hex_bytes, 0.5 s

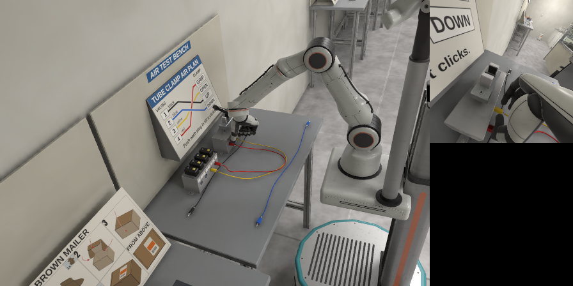R -29 1075 1447, -27 96 2, 49 12 86, 14, tips 24 42 155, 25 92 157, 9 61 105, -14 57 93, -31 55 84. Base. Camera 1122, -8 60 80, 99 13 0

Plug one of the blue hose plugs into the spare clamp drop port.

61DA045F373C822A12E718008008008008008008008008008017FF80D8077FD80C800800800
